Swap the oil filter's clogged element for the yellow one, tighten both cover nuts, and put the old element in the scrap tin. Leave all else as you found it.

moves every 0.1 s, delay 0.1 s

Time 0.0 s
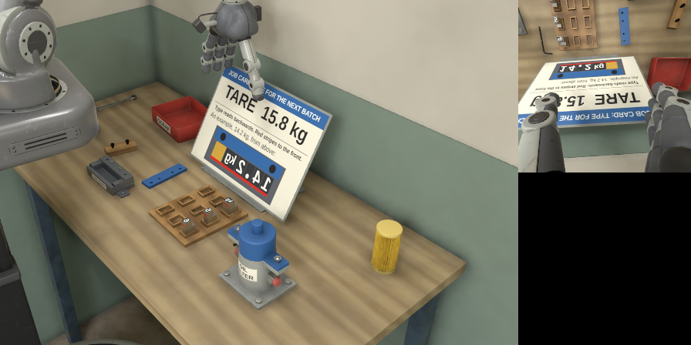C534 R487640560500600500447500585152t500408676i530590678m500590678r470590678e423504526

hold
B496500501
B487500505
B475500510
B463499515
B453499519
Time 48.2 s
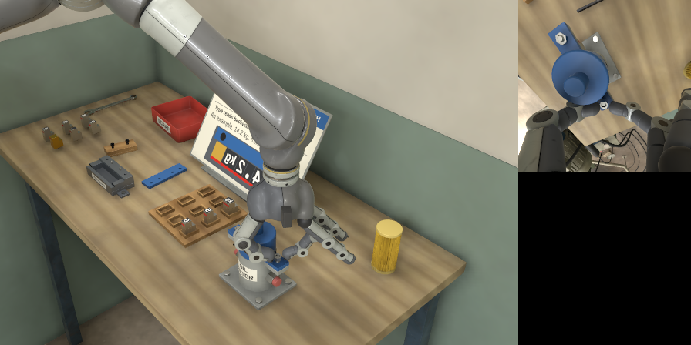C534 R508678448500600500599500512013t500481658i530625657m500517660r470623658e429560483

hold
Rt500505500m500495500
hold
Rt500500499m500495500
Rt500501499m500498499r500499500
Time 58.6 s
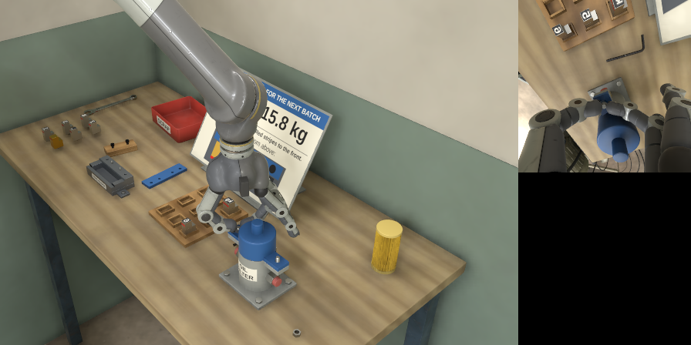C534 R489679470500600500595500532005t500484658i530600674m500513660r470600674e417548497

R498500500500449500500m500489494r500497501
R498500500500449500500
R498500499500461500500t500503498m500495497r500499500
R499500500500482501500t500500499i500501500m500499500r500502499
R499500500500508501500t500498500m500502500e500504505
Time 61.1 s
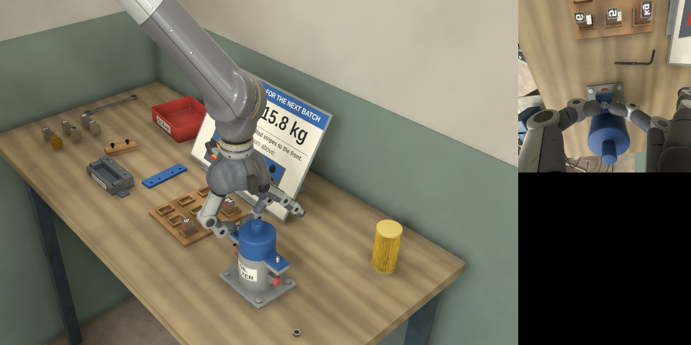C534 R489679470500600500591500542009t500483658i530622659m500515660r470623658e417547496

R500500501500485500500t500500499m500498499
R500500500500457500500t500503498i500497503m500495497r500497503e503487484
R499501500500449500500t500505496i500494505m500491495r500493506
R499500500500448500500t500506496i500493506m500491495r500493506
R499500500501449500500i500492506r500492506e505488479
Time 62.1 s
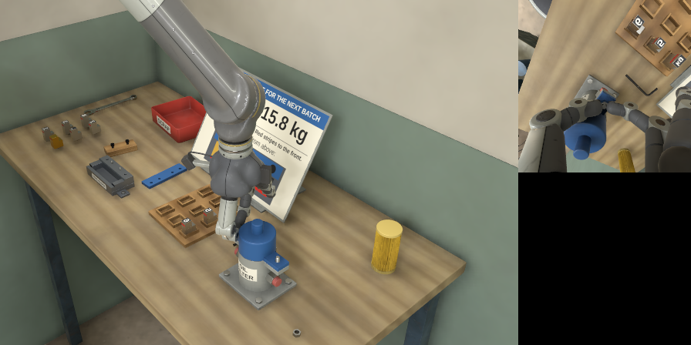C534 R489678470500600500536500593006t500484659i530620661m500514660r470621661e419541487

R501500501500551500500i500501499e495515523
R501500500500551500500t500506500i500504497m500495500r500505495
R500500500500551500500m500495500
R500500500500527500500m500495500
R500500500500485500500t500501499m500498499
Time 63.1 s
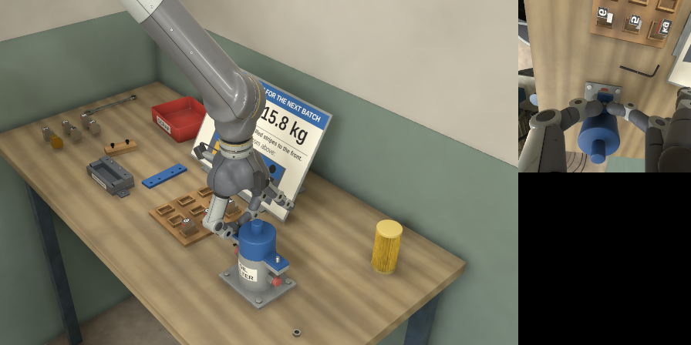C534 R489678470500600500561500579006t500484658i530620661m500513660r470616664e418543491

R499500500500483500500t500505497i500492506m500492496r500500499
R499500500500497500500t500506497i500493505r500500499
Ri500493505m500491495r500498501
Ri500493504m500490495r500492505
Rt500503498i500499501m500495497r500496503
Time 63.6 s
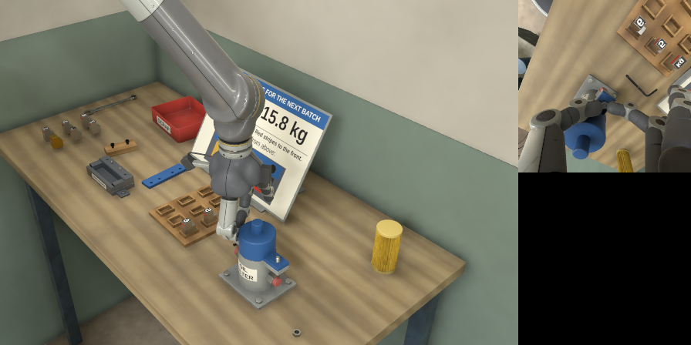C534 R489678470500600500529500596005t500485658i530610669m500513660r470612666e419541487

R499500500500500501500t500499500i500504497m500499500r500502499
R499500500500511501500t500498500m500501500r500505497
R500501500500533500500t500497500m500503500
R501500500500547500500t500496500m500504500
R501500500500551500500e494514523
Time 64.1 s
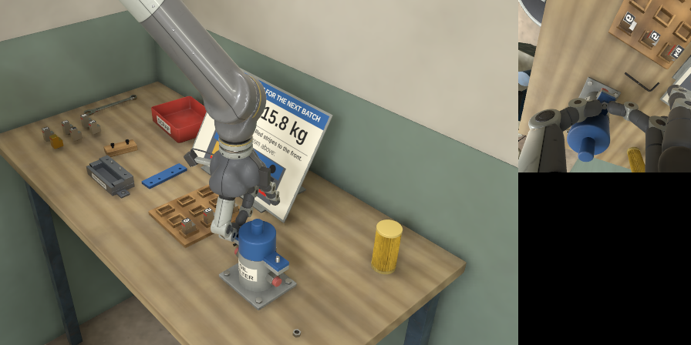C534 R489678470499600500543500590007t500484658i530610668m500514660r470612667e418543489

R501500500500551500500t500506500i500514489m500499500r500512490
R501500501499550500500t500506500m500499500
Rt500506500
R500500500500485500500t500500499m500499499
R500500500501457500500t500501498i500499501m500496498r500500501
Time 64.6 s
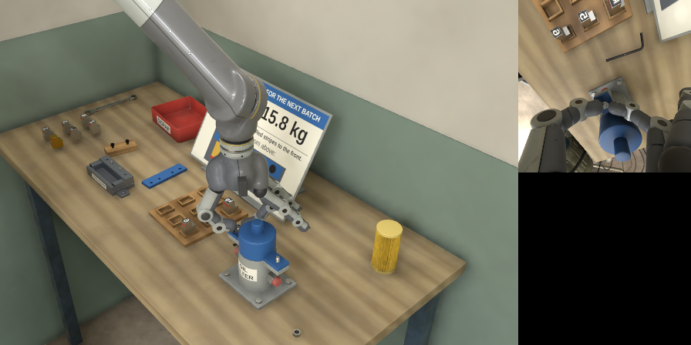C534 R489678470499600499598501519008t500485659i530623659m500516660r470622659e416550500

R500500500501448500500t500502497i500494505m500494497r500495505e505485480
R500499500500448500500t500503498i500493506r500493506
R499500500500449500500t500504497i500492506m500494497r500493506
R499500500500461500500t500502499i500499501m500497499r500499500
R499499500500482500500t500501500i500505496m500501500r500507495
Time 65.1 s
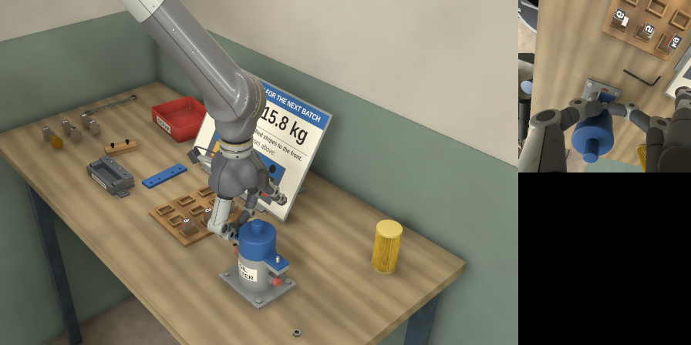C534 R489678470500600500544501590007t500484658i530618663m500515660r470617664e419542489

R500500501500508500500t500498500m500502500
R500500501500533500500i500503497e497509515
R501500500500547500500t500498500m500501500
R501500500500551500500t500498500i500501499r500504496e495514522
R501500500500551500500t500505500i500503497m500496501r500505495
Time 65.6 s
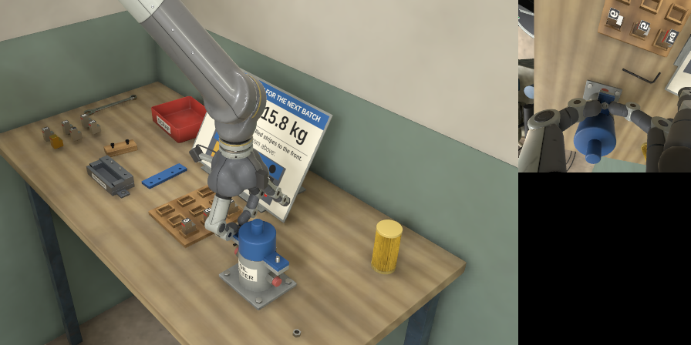C534 R489678470500600500567501574010t500483658i530621659m500516660r470620662e418544492

R501500500500550499500
Rm500495500
R500500501500485500500t500501499i500501500m500498499e501497496
R500501501500457501500t500503497i500498502m500494496r500503497
R499501500500449500500t500505495i500493506m500491494r500499501
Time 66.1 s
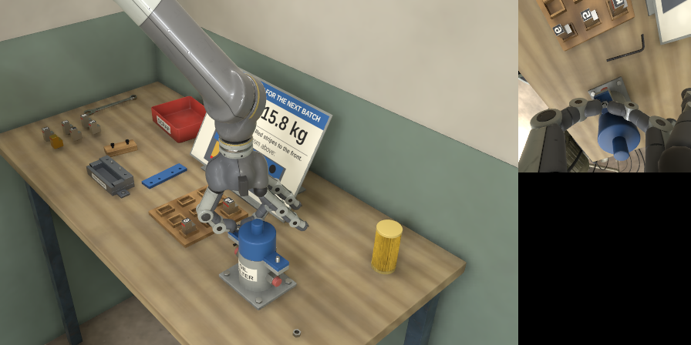C534 R489678470500600500595500531007t500484659i530625656m500514661r470619662e416548498

R499500500500448500500t500506496i500490508m500490495r500495504e505486479
R499500500500449500500i500492506r500494504
R499500500501461500500t500503498i500501499m500495497r500498501
R499500500501481500500t500500501i500509493m500499500r500504497
R499500500500507500500t500498500m500502500e498503507
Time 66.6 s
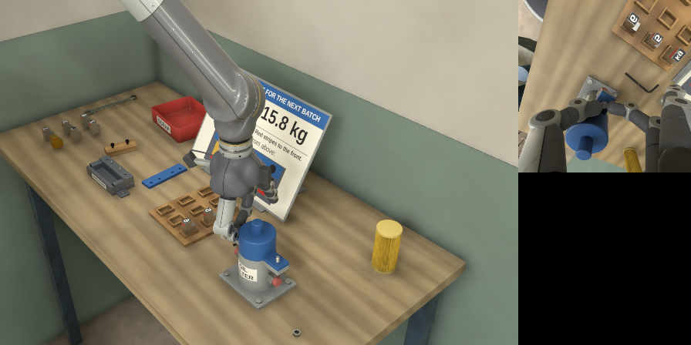C534 R489678470500600500533500594007t500484658i530609669m500514660r470612667e419541487

R499500501500533501500t500497500i500508494m500503500
R500500501500548501500
R502500500500552500500i500505496r500502498
R501500499499551500500t500506500i500507494m500495500r500507494e495515522
R501500500499550500500
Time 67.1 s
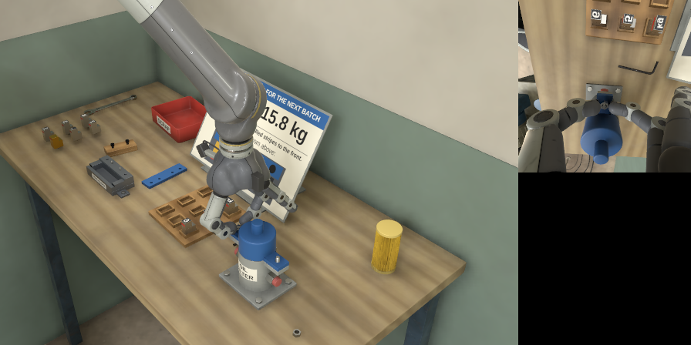C534 R489678470500600500581500559013t500481658i530619662m500517660r470618663e417546494

Rm500495500
R500500500501485500500t500501499m500498499
R500501500501457500500t500503497i500499501m500494497r500498501e504488484
R500501500500448500500t500505495i500494505m500491494r500494505
R499500500500448500500t500506495i500490508m500490494r500493506
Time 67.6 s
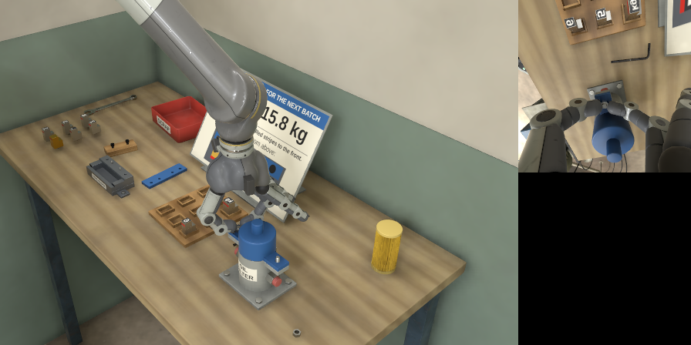C534 R489678470500600500588500548007t500484659i530624657m500514661r470624658e417547496

R498500500500449500500r500492506
R499500500500461500500t500507496i500492506r500492506e503491485
R499500500500482500500i500492505m500490495r500492506
Ri500492505r500492505
Ri500492505r500492505
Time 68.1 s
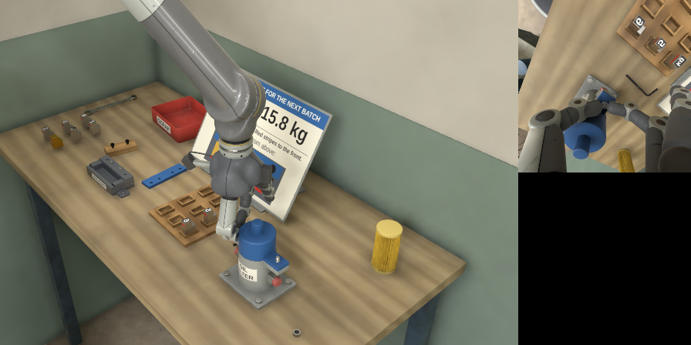C534 R489678470500600500529500596007t500484658i530611667m500514660r470612667e419541487

R499500500i500492505r500492505
Rt500503498i500498501m500495497r500499501
R499499500500500500500t500499500i500504497m500499500r500505497
R499499500500511500500t500498500m500502500
R500500500500533500500t500497500m500503500
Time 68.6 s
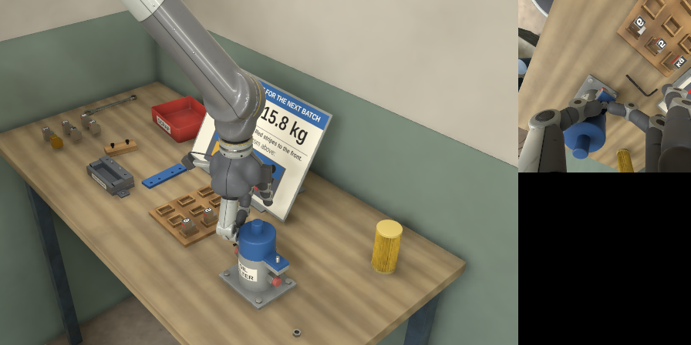C534 R489678470500600500529500596007t500483658i530604672m500514660r470606671e419541487

R501500500500547500500r500501499e495513521
R501500501500550500500i500504498r500503498
R501500501500551500500t500506500i500517488m500495500r500515488
R501499499500551500500r500515488
R500500500500527500500m500495500
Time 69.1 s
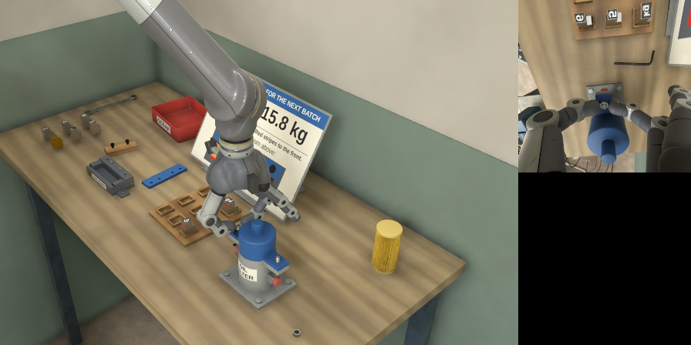C534 R489678470500600500591500542011t500482658i530614665m500516660r470614666e417548497

R500500500500485500500t500501499m500498499e501497497
R499501500500457500500t500503497i500499501m500494496r500498502
R499501500500449500500t500505496i500494505m500491494r500493506
R499500500500449500500t500506496i500492507m500490494
R499499499500450500500i500492506m500490495r500492506e504488480
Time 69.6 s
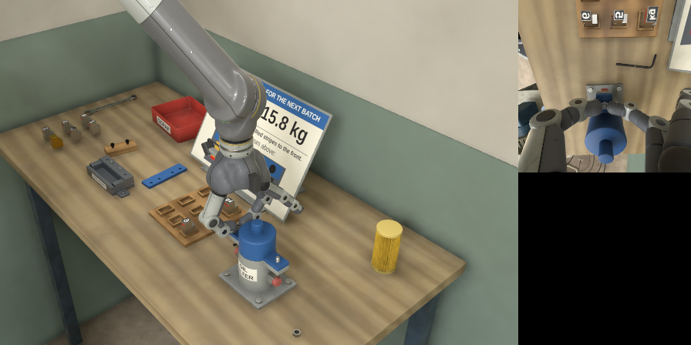C534 R489678470500600500575500566006t500484658i530622659m500513660r470621660e417545494

R499499500501461500500t500503498i500499501m500495497r500499501
R500499500501482500500t500499500i500505496m500499500r500504497
R500500500500507500500t500498500m500502500
R500500500500533500500t500497500m500503500
R500500500500548500500t500497500m500503500e495512522
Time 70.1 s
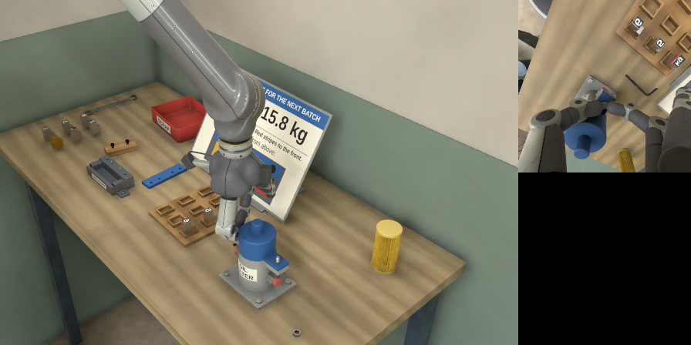C534 R489678470500600500536500593006t500484658i530621661m500514660r470620661e419542487

R501500500500551500500i500502498r500503498
R501500501500551500500t500506500i500503497m500495500r500504496
R501500500500551500500t500506500m500495500e495517521
R500500500500527500500m500495500
R500500501500485500500t500501499m500498499
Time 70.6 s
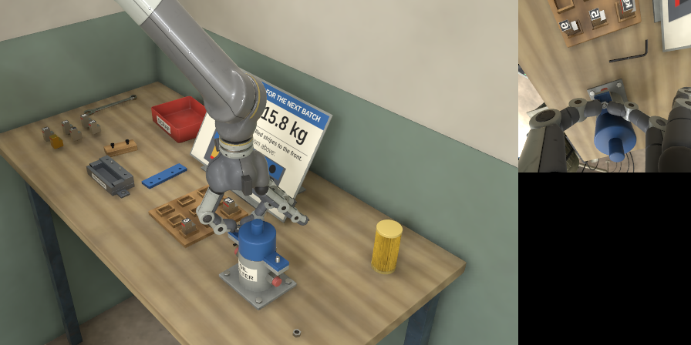C534 R489678470500600500597500523006t500484659i530621660m500513660r470621660e416549499

R500500500500457500500t500503497i500502498m500494496r500503497
R499501500500449500500t500505496i500497502m500491495r500499501
R499500500500448500500t500506496i500494505m500490495r500495504e505487480
R499500500500449500500i500493505m500490495r500494505
R499500500500461500500t500503498i500501500m500495497r500498501
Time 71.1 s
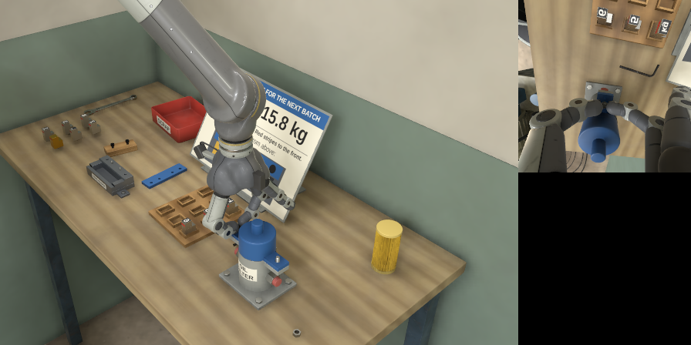C534 R489678470500600500561500579005t500484658i530615665m500513660r470617664e418544491

R499500500500482501500t500499500i500505496m500499500r500503497
R499500500500507501500t500498500i500503498m500502500r500505496
R500500500500533500500t500497500m500503500
R500500500500548500500t500496500i500501500m500504500e495512522
R501500500500551500500t500498500i500504497r500507495
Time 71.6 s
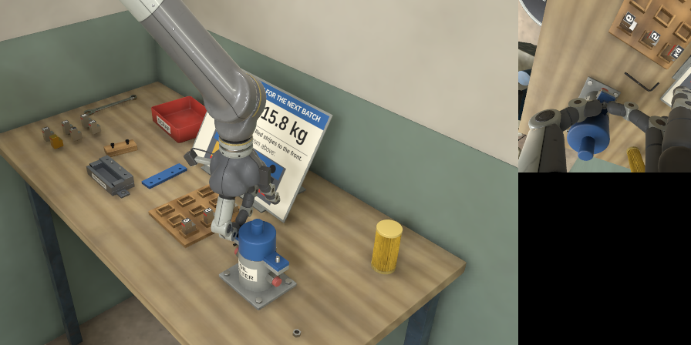C534 R489678470500600500542500591007t500483658i530617664m500514660r470613667e418543489

R501500501500551500500t500506500i500508493m500495500r500511491
R501500500500551500500r500509492e494516521
R501500500500527500500t500506499
R500500500500485500500t500500499m500499499
R500500500500457500500t500502497i500498501m500495497r500498501
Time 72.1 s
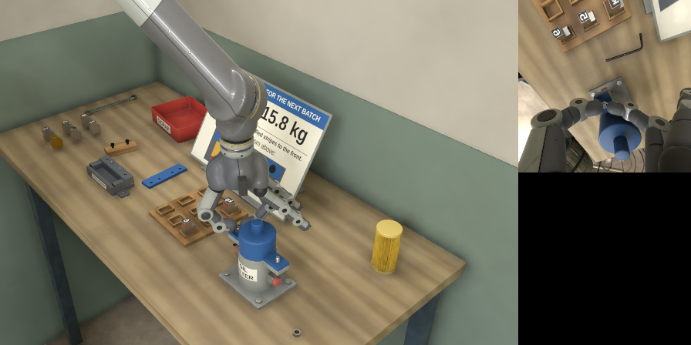C534 R489678470499600500598501519005t500485659i530624658m500514661r470624658e416550500

R499500500500449500500t500505496i500494505m500491495r500493506
R499500500500449500500t500506496i500493506m500490494r500492506e504486480
R499500500500449500500i500492506r500492506
R499500500501461500500i500492506r500492506
R499500500501482500500i500492506r500492505
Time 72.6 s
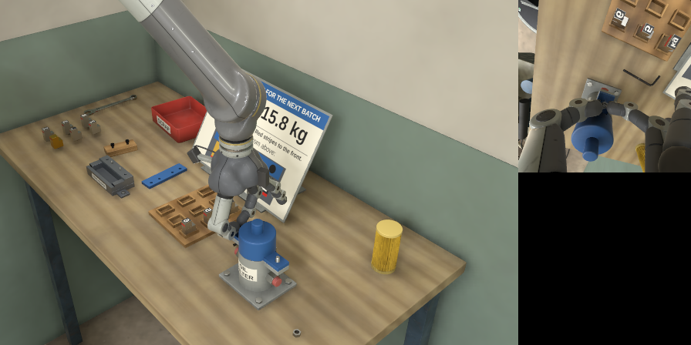C534 R489678470500600499553501585005t500485658i530618662m500513660r470617663e418542489

Ri500492505r500492505
Ri500492505r500492505
Ri500492505r500492505
Rt500503498i500499501m500495497r500498501
R499500500500500500500t500499500i500504497m500499500r500504497
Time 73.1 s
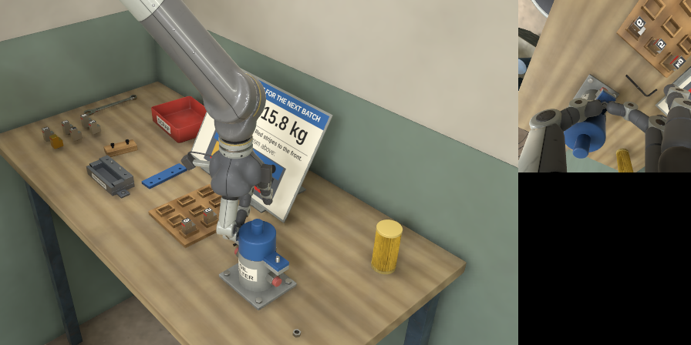C534 R489678470500600500529500596005t500485658i530605671m500513660r470604671e419541486

R499500500500512500500t500498500m500502500e498504509
R500500500500533500500t500497500m500503500
R501500500499547500500t500497500i500502499m500504500r500502499
R502500500500550500500i500505497r500505497
R501500500500551500500t500506500i500516488m500495500r500517488e495515521
